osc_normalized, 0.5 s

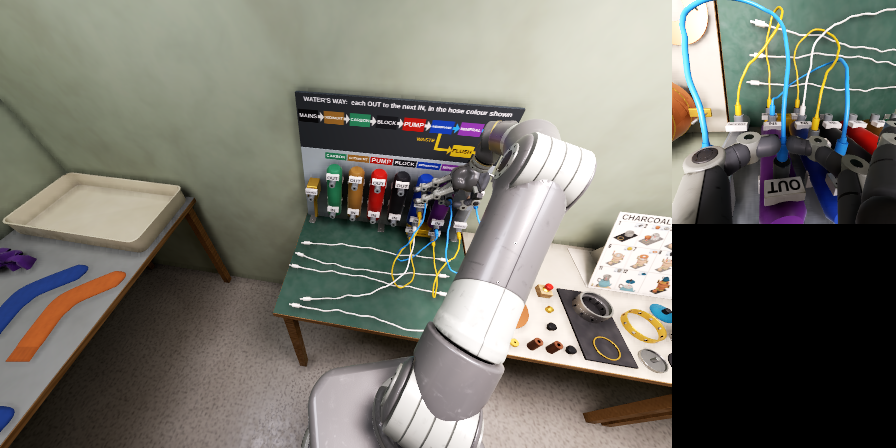R 638 -348 1049, 8 16 -98, 29 94 18, 6, tips 0 -16 157, 30 125 157, 0 13 159, -30 124 158. Base. Head -8 48. Camera 16 146 1712, 66 -9 -74, -14 -99 0

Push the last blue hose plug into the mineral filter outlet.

[-0.036, 0.016, -0.031, -0.086, -0.292, -0.074, 0.75, 0.000, -0.114, 0.041, 0.000, -0.011, 0.008, 0.000, 0.158, 0.061, 0.000, -0.005, 0.011, 0.000, 0.000, 0.000, 0.000, 0.000]
